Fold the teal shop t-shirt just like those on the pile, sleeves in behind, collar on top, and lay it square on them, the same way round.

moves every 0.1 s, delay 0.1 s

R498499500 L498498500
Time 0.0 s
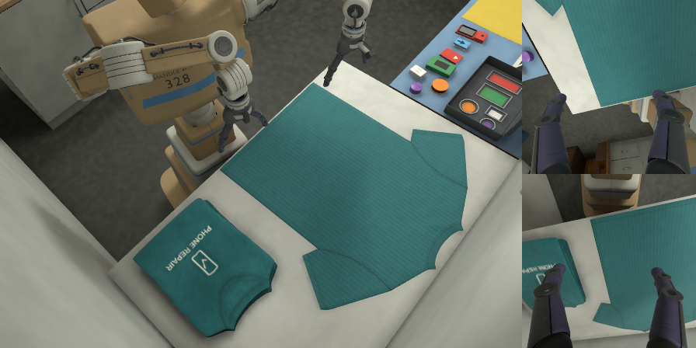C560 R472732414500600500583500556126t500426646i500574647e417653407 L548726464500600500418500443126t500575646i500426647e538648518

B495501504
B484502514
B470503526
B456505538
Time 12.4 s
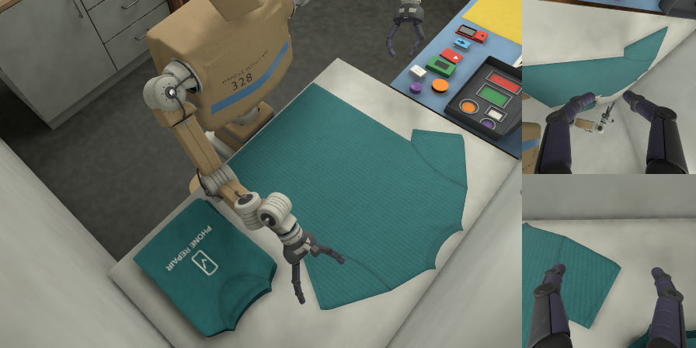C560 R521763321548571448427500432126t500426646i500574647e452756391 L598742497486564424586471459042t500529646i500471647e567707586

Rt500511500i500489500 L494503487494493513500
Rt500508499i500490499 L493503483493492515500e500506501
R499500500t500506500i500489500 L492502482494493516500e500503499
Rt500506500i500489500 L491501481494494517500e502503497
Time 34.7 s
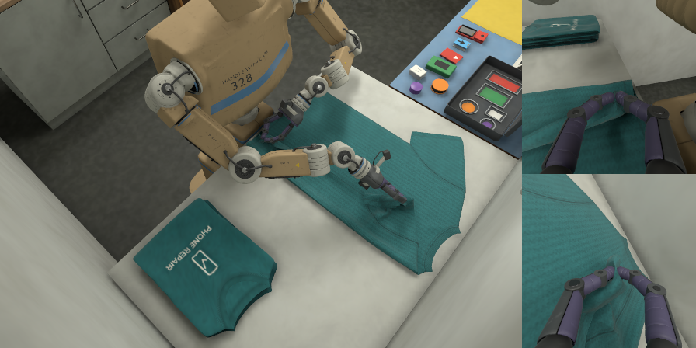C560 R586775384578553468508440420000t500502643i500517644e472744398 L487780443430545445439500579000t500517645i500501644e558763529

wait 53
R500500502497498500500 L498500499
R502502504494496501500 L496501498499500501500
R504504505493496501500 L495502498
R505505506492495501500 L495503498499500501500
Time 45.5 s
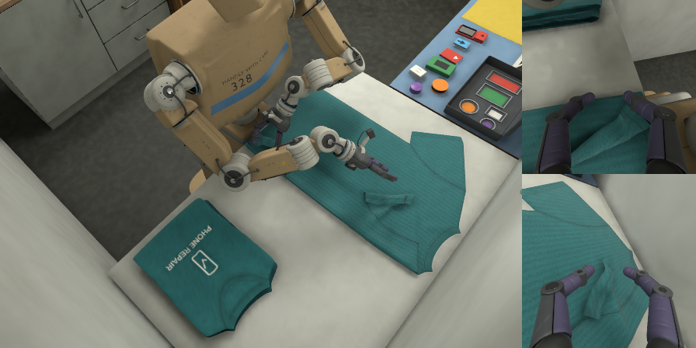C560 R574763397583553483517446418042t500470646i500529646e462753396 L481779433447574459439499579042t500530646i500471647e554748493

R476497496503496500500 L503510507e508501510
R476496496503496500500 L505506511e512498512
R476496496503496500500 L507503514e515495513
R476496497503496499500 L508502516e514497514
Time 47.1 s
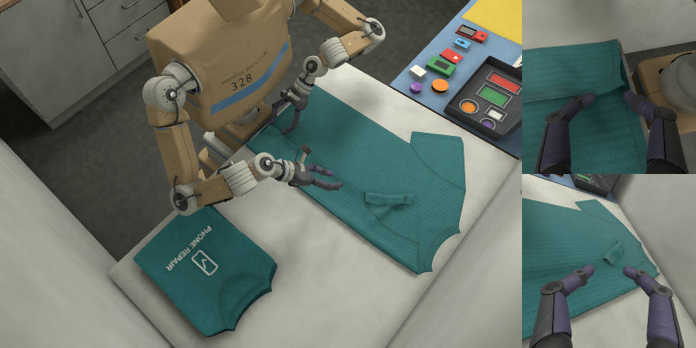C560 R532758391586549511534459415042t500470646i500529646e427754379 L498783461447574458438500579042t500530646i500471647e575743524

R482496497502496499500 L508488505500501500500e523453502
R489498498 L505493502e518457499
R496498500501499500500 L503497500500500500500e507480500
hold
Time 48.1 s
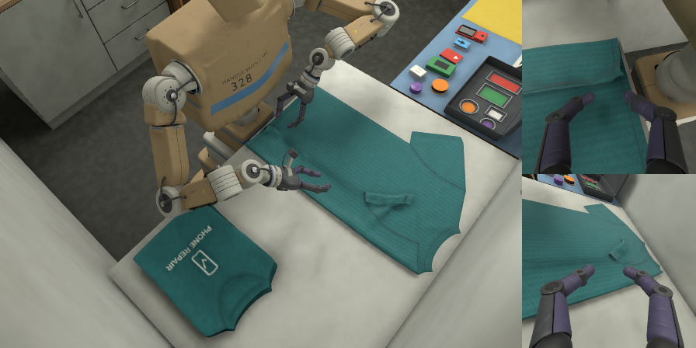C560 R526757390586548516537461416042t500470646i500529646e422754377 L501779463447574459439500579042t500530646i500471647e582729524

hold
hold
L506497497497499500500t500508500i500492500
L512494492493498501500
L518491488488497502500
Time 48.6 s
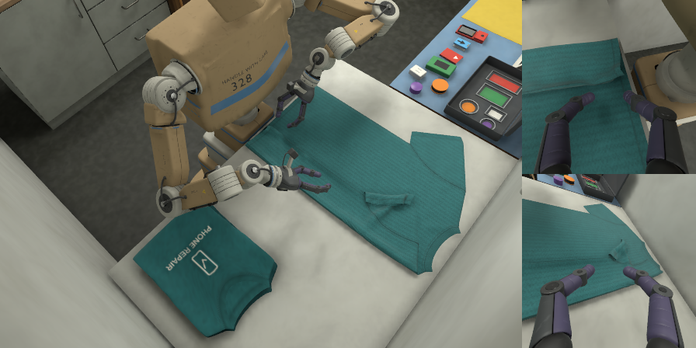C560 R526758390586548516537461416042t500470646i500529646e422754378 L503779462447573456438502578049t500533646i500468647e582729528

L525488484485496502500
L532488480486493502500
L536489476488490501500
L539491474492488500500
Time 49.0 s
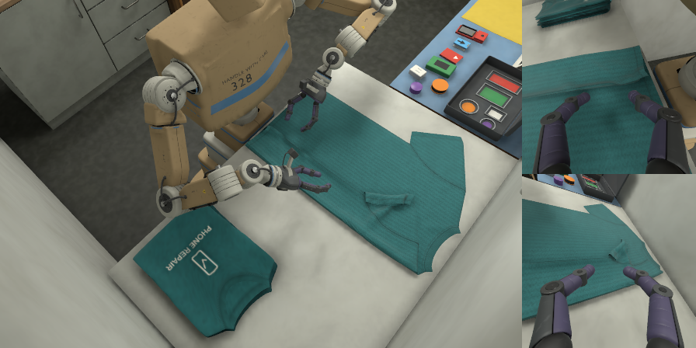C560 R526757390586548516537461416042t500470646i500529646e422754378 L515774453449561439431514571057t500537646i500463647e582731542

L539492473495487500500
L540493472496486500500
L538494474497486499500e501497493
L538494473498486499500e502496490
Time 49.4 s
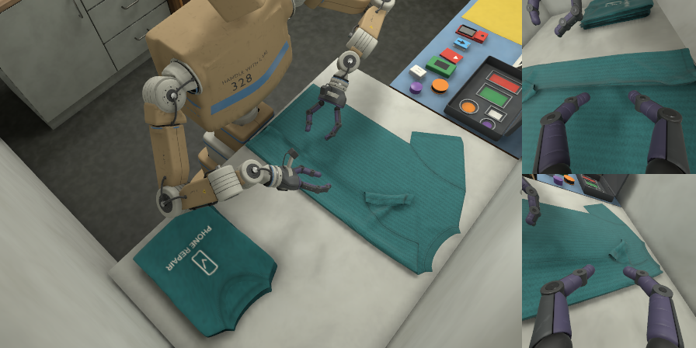C560 R526758390586548516537461416042t500470646i500529646e422754378 L533771440462556426419519556057t500537646i500463647e582731542

L539494471498486500500e501499486
L536495468499486501500e501502481
L533497466499487501500e500502475
L530498462500488502500
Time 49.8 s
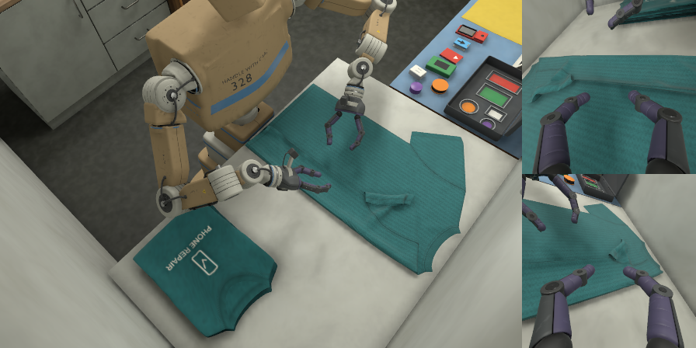C560 R526758390586548516537461416042t500470646i500529646e422754378 L549769425477554419410519538058t500537646i500463647e582731534

L526500460501488503500
L523502459501489504500
L521503457502490505500
L520503456502491505500
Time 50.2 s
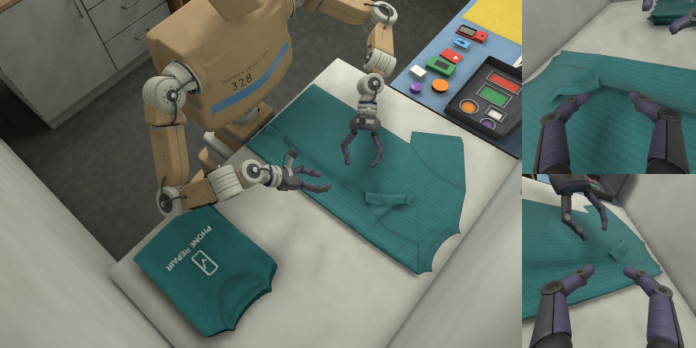C560 R526758390586548516537461416042t500470646i500529646e422754378 L561770407487555417404513523058t500537646i500463647e579732517

L519502456502491505500
L520502456502490505500
L519502457501490505500e475496451
L515502465501492504500e474496456
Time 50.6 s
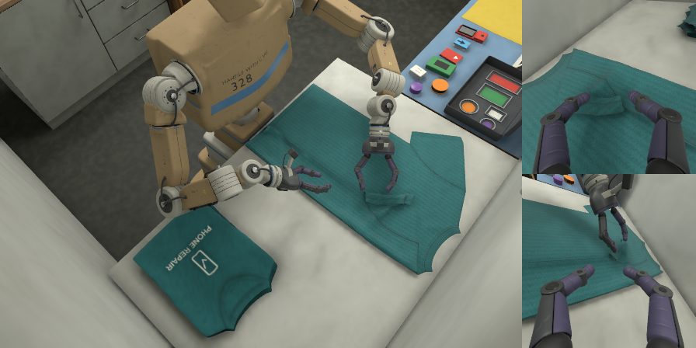C560 R526758390586548516537461416042t500470646i500529646e422754378 L570772387494557418401504511058t500537646i500463647e570730498

L509502476501494503500e478493466
L504500488e487494480
L501498497500499500500e494497491
hold
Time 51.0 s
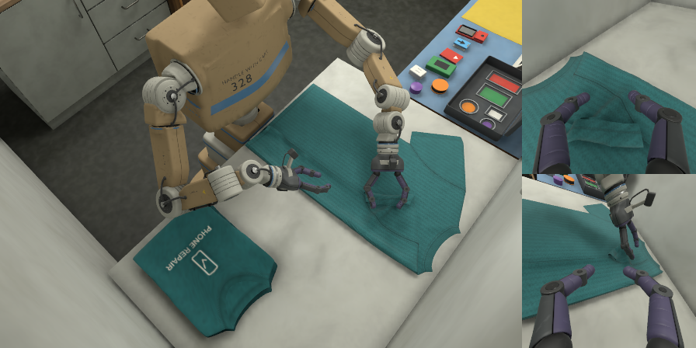C560 R526758390586548516537461416042t500470646i500529646e422754378 L574773377497557418400500504058t500537646i500463647e565728489

hold
hold
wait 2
L499498503
hold
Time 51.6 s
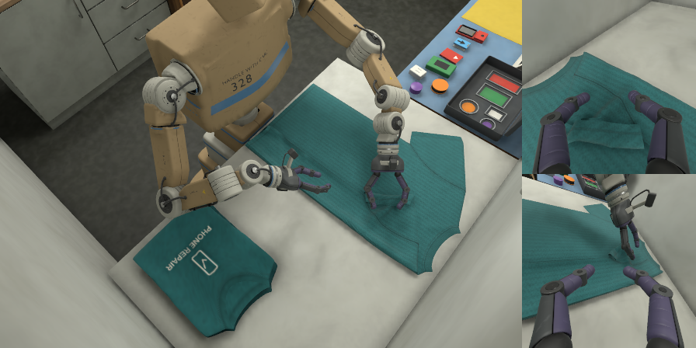C560 R526758390586548516537461416042t500470646i500529646e422754377 L574773377497558418400500504058t500537646i500463647e565728489

hold
L499498502
hold
L499501502
L499505502
L499509502
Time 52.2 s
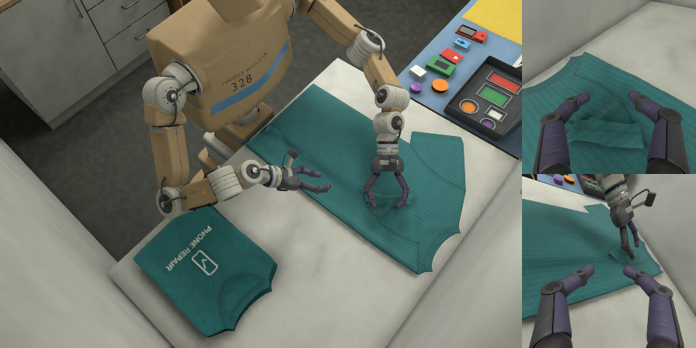C560 R526758390586548516537461416042t500470646i500529646e422754377 L573774377497558418400500504058t500537646i500463647e564729489

L499514502
L500516503
L500517506
L501512511
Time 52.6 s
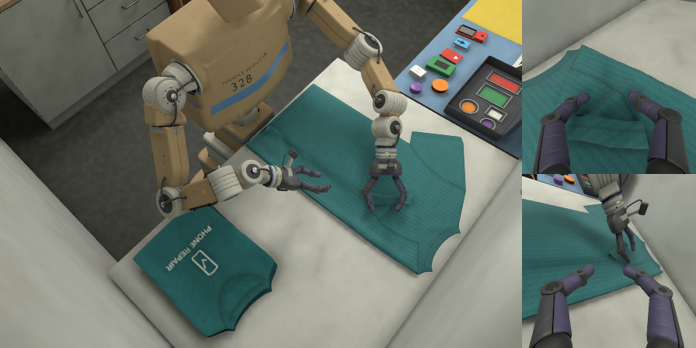C560 R526758390586548516537461416042t500470646i500529646e422754377 L574781378497558418400500504058t500537646i500463647e563732489

L502505517
L503501521
L503500521
L503500520
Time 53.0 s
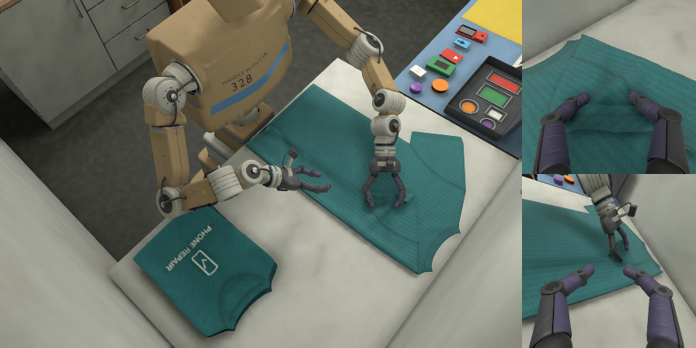C560 R526758390586548516537461416042t500470646i500529646e422754377 L575784385497558418400500504058t500537646i500463647e567736498

L503500521
L503500521
L503500520
L503500521e508500517
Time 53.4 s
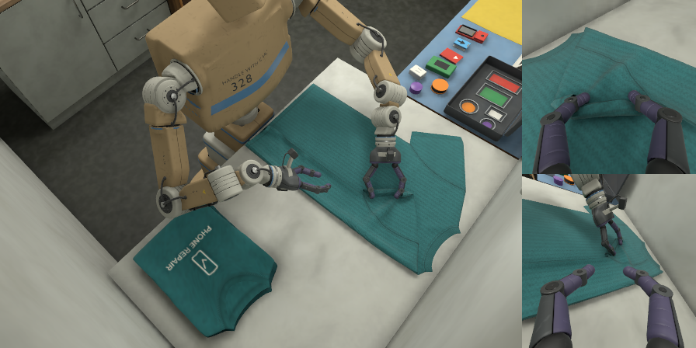C560 R526758390586548516537461416042t500470646i500529646e422754377 L577784393497558418400500504058t500537646i500463647e571739507

L503499521
L503499520
L503499520
L504498521
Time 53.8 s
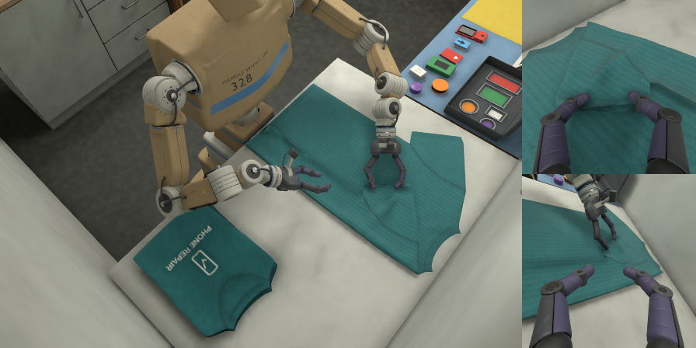C560 R526758390586548516537461416042t500470646i500529646e422754378 L579785401497558418400500504058t500537646i500463647e574740515

L504497520500499500500
L505494518500498499500
L507489515500496499500
L508487513500495499500
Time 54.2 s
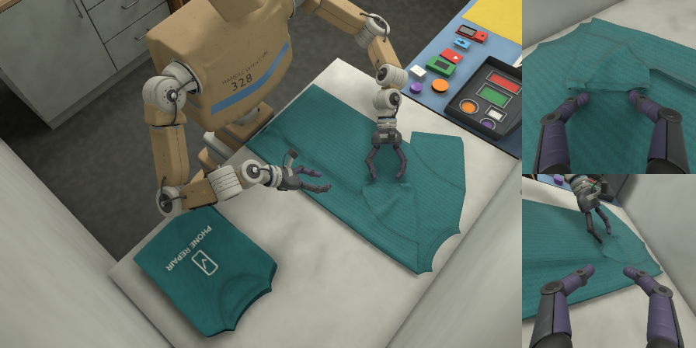C560 R526758390586548516537461416042t500470646i500529646e422754378 L581783409500557418400501501058t500537646i500463647e577740523

L508486512500494498500
L508485512500494498500
L508485511501494498500
L509486511501494498500
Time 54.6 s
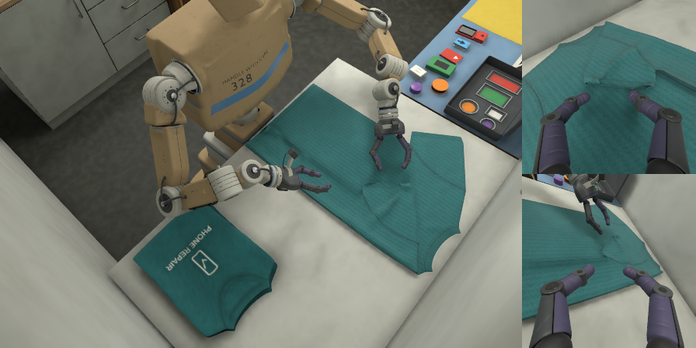C560 R526758390586548516537461416042t500470646i500529646e422754378 L586777414508558419400504492058t500537646i500463647e578738528

L509485511500494498500
L507487510500495498500e504492506
L505490508500496498500
L503493505
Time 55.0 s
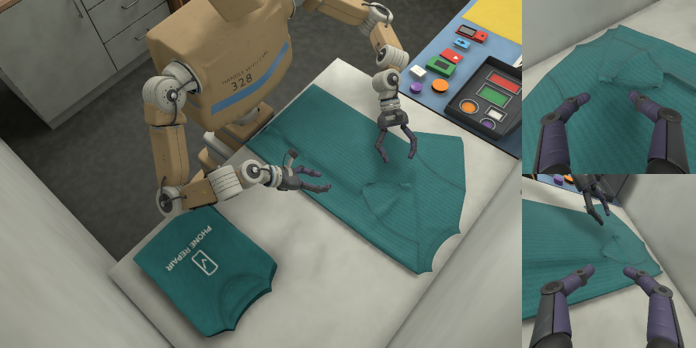C560 R526757390586548516537461416042t500470646i500529646e422754378 L590772418517557420401507484058t500537646i500463647e580735531

L501496502500499500500
hold
hold
hold
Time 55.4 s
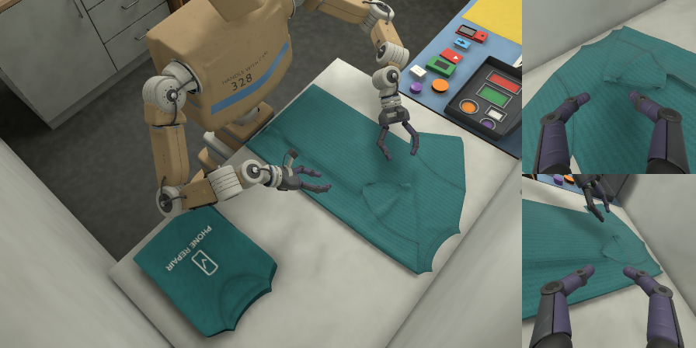C560 R526758390586548516537461416042t500470646i500529646e422754378 L590771419518557420402507483058t500537646i500463647e580735531

hold
hold
L499499500
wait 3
R499499507500499500500 L504498503501498500500t500495500i500505500
R498500514501497501500e501497497 L510498507501496501500e499503500
R497501521503495502500e500494494 L517498511501493501500t500494500i500505500e497508501
R497502526503494502500e503497497 L523499514502491501500t500496500i500505500e495511501
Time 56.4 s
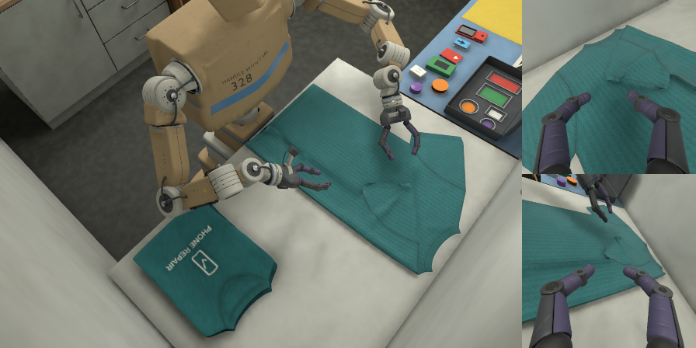C560 R526758394585549519540463416042t500470646i500529646e422752376 L594771421521558422403506479050t500533646i500467647e579737532

R496503533504492502500 L529498517502489502500t500493498i500509498e494511499
R496503539505490503500e509500501 L533497520502487502500t500498500i500503500e494512498
R496504541505490503500e510497498 L535498521503486502500e493512495
R496504541505490503500 L535498521503486502500e493511491
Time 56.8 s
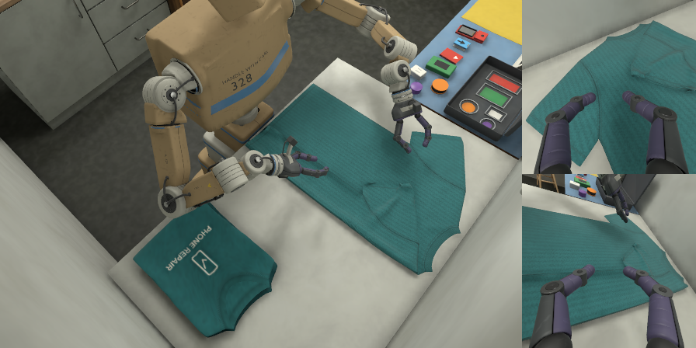C560 R525760410580550532551470420042t500470646i500529646e425752377 L608771428532562428407504462039t500528646i500473646e577742532

R496504542506490503500 L534498520503487502500t500501500e494508490
R496504542505490503500 L532498519503487501500e496506489
R496505542504491504500 L529499516502488501500e497504489
R497505542504492504500 L524501513502489502500e497503490
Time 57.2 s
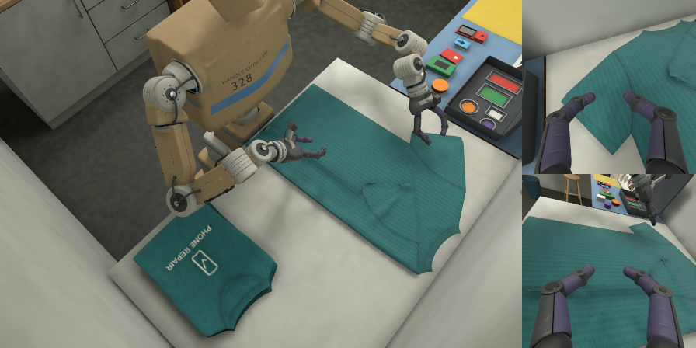C560 R524763428572551547564478426042t500470646i500529646e433755380 L623771436543566438416503446041t500530646i500472647e575745528

R498504543503493503500e520503510 L518502510502491501500e496503490
R499505543503494503500e520501508 L513503507501492501500e496505491
R499505542502495503500e521503512 L509503504501494501500e496504492
R499506542502496503500e522506518 L507504503501495501500e497503493
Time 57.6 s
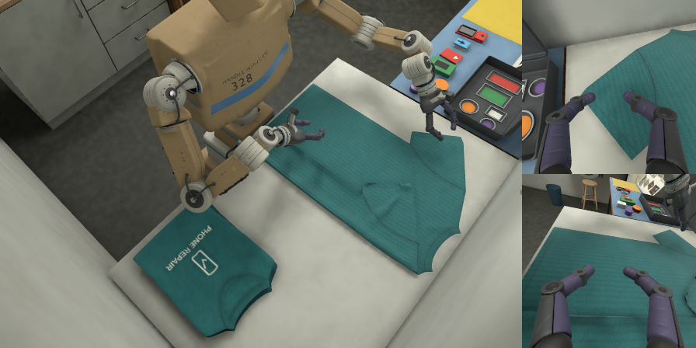C560 R525765447565551556571485431042t500470646i500529646e442756385 L631773440548568445423502436042t500530646i500472647e573746525

R500506542501496503500 L505504502500495501500
R500506543501496503500 L505505502500495501500
R500505542501496503500 L504504501500496501500
R500506542502496503500 L504504501500496501500
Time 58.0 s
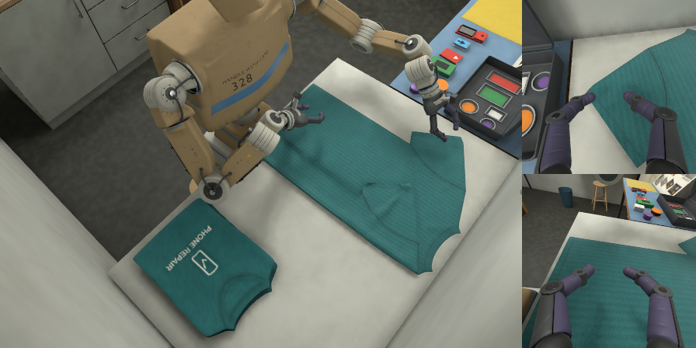C560 R526768466559553561576490436042t500470646i500529646e452759394 L635776440550570449428501431042t500530646i500472647e572747523

R500506542502497503500 L504504501500496501500
R501507542501497503500 L504504501500496501500
R504510541500497504500 L502503501
R507512538500498504500 L501501501500498500500
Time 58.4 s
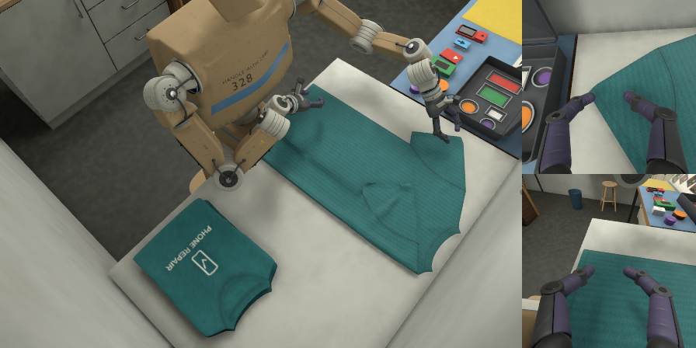C560 R527772484553555565580495440042t500470646i500529646e460761407 L637779441552571452432500427042t500530646i500472647e572747522

R508512533500499503500
R507510526500500502500
R506507518e507497510
R504505513500500501500e508493501
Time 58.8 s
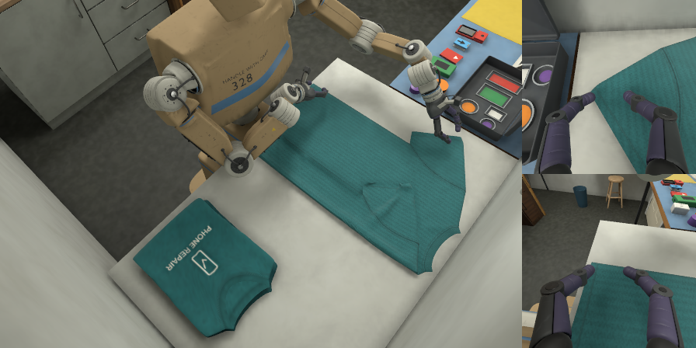C560 R531778497549557566581499441042t500470646i500529646e464761416 L638779441552571452433500426042t500530646i500472647e572747522

R502502506e506494498
hold
hold
hold
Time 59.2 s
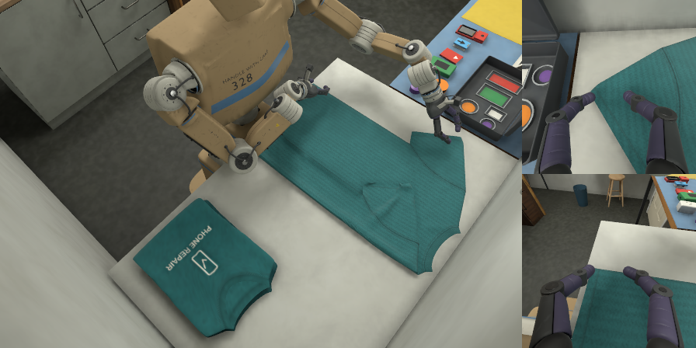C560 R533779500548558566581500441042t500470646i500529646e465760415 L638779441552571452433500426042t500530646i500472647e572747522

hold
hold
R498499499
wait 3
R499503500 L500503498
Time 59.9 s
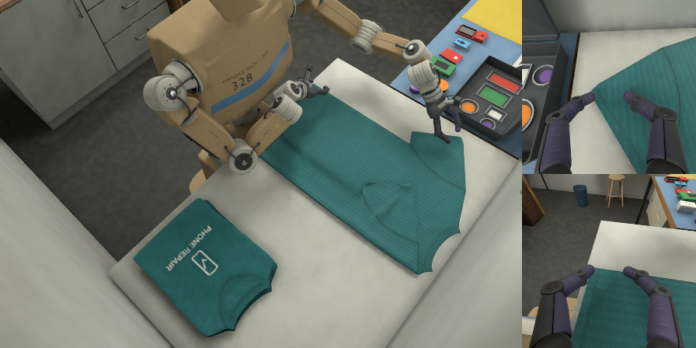C560 R532779500548558566581500441042t500470646i500529646e465760415 L638779441552571452433500426042t500530646i500472647e572747522

R500508501 L501507497
R501510501 L501509497
R500510501 L501508497
R500509501 L501507497
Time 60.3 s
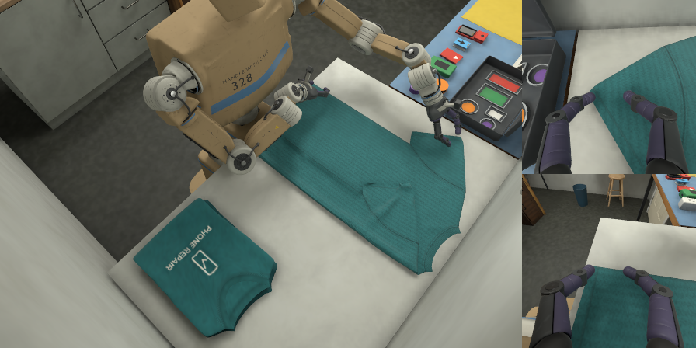C560 R533783500548558566581500441042t500470646i500529646e463762416 L639783440552571452433500426042t500530646i500472647e572747521

R500507501 L501505498
R499505501 L500504499
R499503501 L500503499
R500502500 L499502499
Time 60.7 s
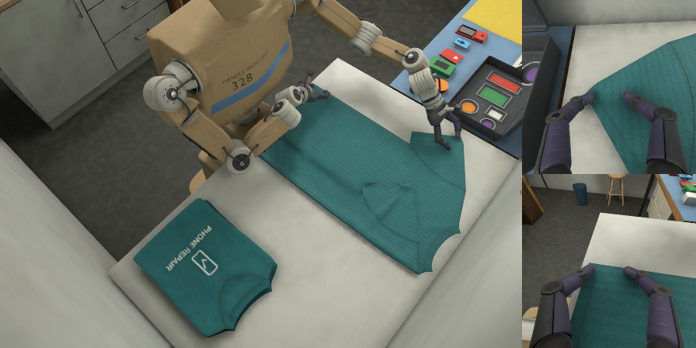C560 R533786501548558566581500441042t500470646i500529646e462763416 L639786439552571452433500426042t500530646i500472647e571747521

R500502500 L499501499
hold
R499501500 L499501500
hold
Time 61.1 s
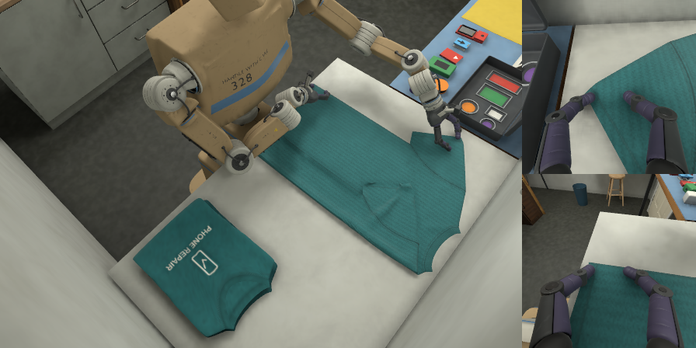C560 R534787501548557566581500441042t500471646i500529646e462763417 L640786438553570452433500426041t500530646i500471646e571747521

Li500499501
Ri500499500 Lt500499500i500500501
R500501499t500504500i500495500 L498501499t500495500i500504500
R501501498 L497501498
R502501498 L496501497t500495500i500505500
R502501497t500504500i500495500 L495501497t500495500
R502501497t500504500 L495501497t500495500i500504500
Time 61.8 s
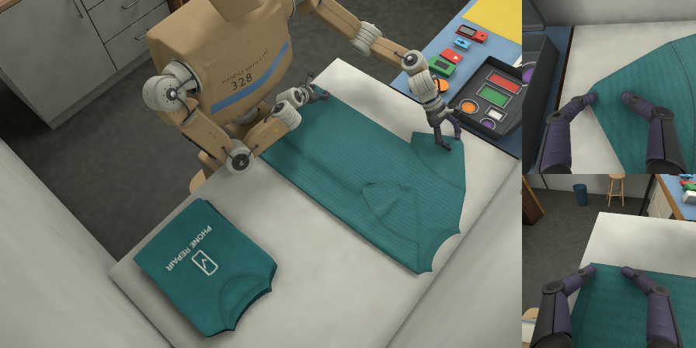C560 R534787500548557566581500441035t500473646i500525646e463762416 L639786438553570452433500426034t500525646i500474646e571747520

R502501497t500505500i500496500 L495501497t500495500i500505500
R501501497i500495500 L495501497t500495500
R501501497t500505500 L495501497t500495500i500504500
R501501497t500505500i500496500 L495501497t500495500i500504500
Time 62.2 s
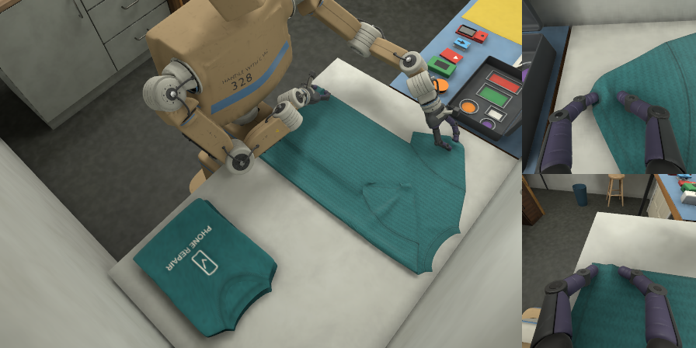C560 R535787499548557566581500441027t500477646i500520646e463762416 L638786436553570452433500426024t500518646i500477646e571748519

R501501497t500505500i500495500 L496501497t500495500i500504500
R501501497t500505500 L496501497t500495500i500504500
R501501497t500505500i500495500 L496500497t500495500i500504500
R501501498t500505500i500495500 L496500498t500495500i500504500
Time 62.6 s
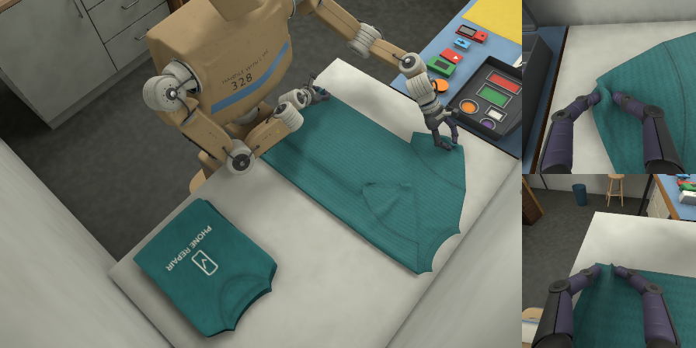C560 R536787498548557566581500441017t500481646i500515646e463762416 L637786435553570452433500426015t500512646i500480646e570748519

R501501498t500505500i500495500 L496500498t500495500i500504500
Rt500506500i500495500 Lt500495500i500499500
Rt500506500i500495500 Lt500495500
Rt500506500i500495500 L498501500t500495500
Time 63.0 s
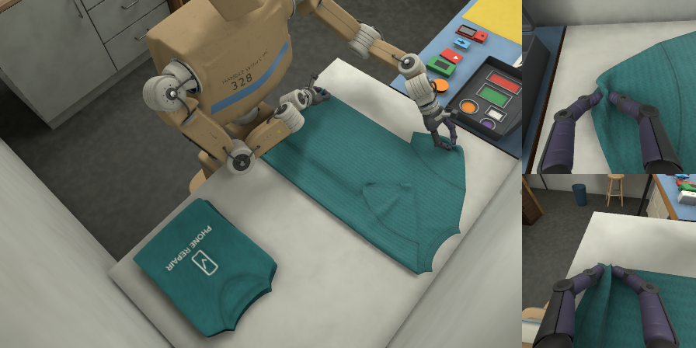C560 R537786498548557566581500441008t500486647i500510647e464762416 L636786434553570452433500426007t500507646i500482646e570748518

Rt500506500i500494500 Lt500495500
Rt500507499i500494499 Lt500494497i500509498
Rt500502499i500493499 Lt500485491i500525490
R500502499t500504498i500496498 Lt500477484i500537480
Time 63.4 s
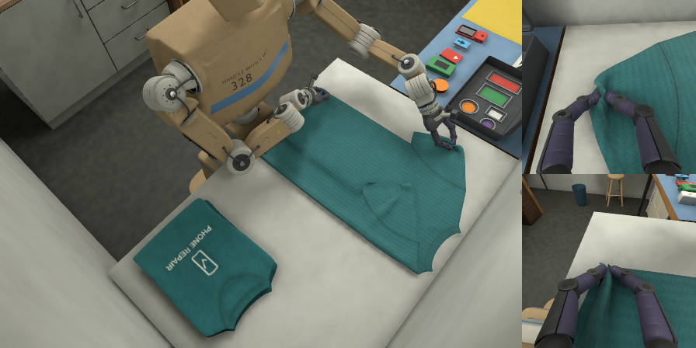C560 R537786498548557566581500441001t500490647i500508648e464761416 L636786434553570452433500426001t500502645i500484646e570748518

Rt500515493i500481490 Lt500476484i500536479
Rt500525487i500468480
Rt500531482i500461471
Rt500530482
hold
Ri500461472
hold
R499501499 L498498500501501500500
R498499498 L497494500502502499500
